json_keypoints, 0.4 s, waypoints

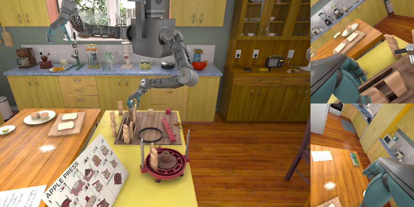R 602 -198 1525, 0 0 -100, 100 0 0, 96, tips 15 -12 123, 21 106 124, 4 106 125, -13 107 122. L 249 48 1025, -1 1 -100, -65 76 1, 31, tips 15 -24 124, 24 -70 125, 7 -70 125, -10 -41 66. Base. Camera 1124 1054 1692, -67 -60 -44, -67 74 0
{"right": {"points": [601.8, -198.1, 1645.0, 543.8, -198.1, 1525.0, 659.8, -198.0, 1525.0], "thumb": [14.9, -12.0, 123.1], "index": [21.1, 105.6, 124.2], "middle": [3.9, 106.3, 125.3], "ring": [-12.5, 106.7, 121.6]}, "left": {"points": [249.9, 46.8, 1144.6, 232.6, 66.9, 1024.8, 266.0, 28.2, 1024.4], "thumb": [14.6, -23.5, 124.3], "index": [24.0, -69.7, 125.0], "middle": [6.7, -69.5, 125.2], "ring": [-9.9, -40.5, 66.2]}, "base": [0.0, 0.0, 0.000]}

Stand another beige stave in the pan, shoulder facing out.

{"right": {"points": [601.8, -198.2, 1645.0, 543.8, -198.2, 1525.0, 659.8, -198.2, 1525.0]}, "left": {"points": [252.2, 48.5, 1100.3, 234.7, 68.6, 980.6, 268.3, 29.8, 980.1], "thumb": [14.8, -23.4, 124.3], "index": [23.9, -69.8, 124.9], "middle": [6.7, -69.6, 125.2], "ring": [-9.8, -40.5, 66.3]}}
